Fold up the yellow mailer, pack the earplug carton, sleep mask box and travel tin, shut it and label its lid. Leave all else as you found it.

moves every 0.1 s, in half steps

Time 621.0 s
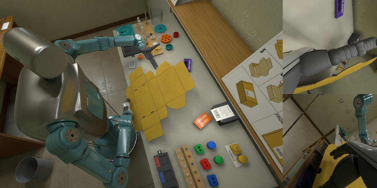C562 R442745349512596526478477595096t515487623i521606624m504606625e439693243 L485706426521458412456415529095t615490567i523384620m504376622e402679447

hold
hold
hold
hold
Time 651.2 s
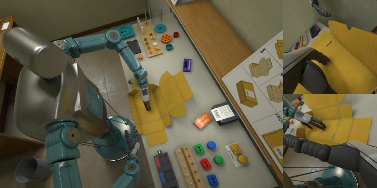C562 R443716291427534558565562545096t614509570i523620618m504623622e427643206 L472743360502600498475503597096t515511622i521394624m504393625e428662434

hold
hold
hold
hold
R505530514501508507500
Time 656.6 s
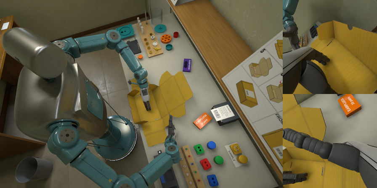C562 R496727314440533573569568526096t616511565i524621617m504624622e452671232 L472743360502600498475503597096t516511622i521394624m504393625e428662434

R430462527488524494500i499499501
R433466547491526495500i498498501
R442474562494526495500i498496502
R456488574498520491500i500495503
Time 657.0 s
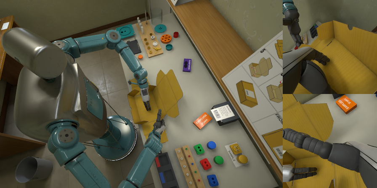C562 R482720322456542579575566507096t616511565i521620617m504624622e448663223 L472743360502600498475503597096t515510622i521394624m504394625e428662434

R473504579501514484500i502493504
R491524580499514476500i504493504
R508532572498516471500i505496502
R511522544500510480500i505502499
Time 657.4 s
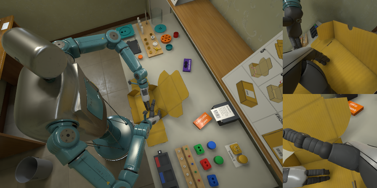C562 R480724339472549583585553498093t616511565i524614621m504624622e449674232 L472743360502600498475503597096t515510622i521394624m504394625e428662434

R509506508499504496500i500506497 Lm497501501
R504486472501496514500i497507496m501499500
R502472448504492528500
R511474433504490528500
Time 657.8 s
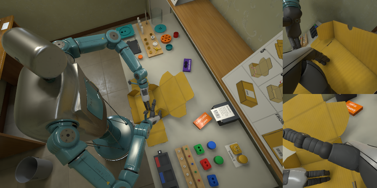C562 R480721335468546583581559499094t616511565i523618619m505623622e449670229 L472743360502600498475503597096t515510622i521394624m504394625e428662434

R520484431502488522500m499501500
R531496433501486514500
R533504441501486512500
R523504464 Lt501498501m498501501
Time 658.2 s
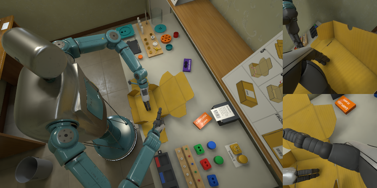C562 R484719321456540580573568506094t616511565i523617619m504624622e449662223 L472743360502600498475503597096t515510622i521394624m504394625e428662434

hold
hold
Lm498500501
hold
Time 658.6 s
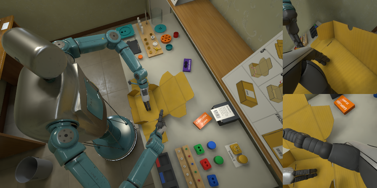C562 R485719320454540580573568507094t616511565i523617619m504624622e448661223 L472743360502600498475503597096t515510622i521394624m504394625e428662433

hold
hold
R501502502 Lm498499501
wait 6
Lm498499502
hold
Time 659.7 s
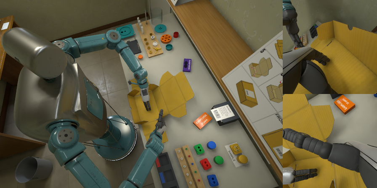C562 R485719320454540580573568507095t616511565i523617619m504624622e449661223 L472743360502600498475503597096t515510623i521394624m504394625e428662433

hold
hold
Lm498498501
hold
hold
Lm498498500
Lt501498500
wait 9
R482498463499502511500t481488527i498483507m500477504 L489504496
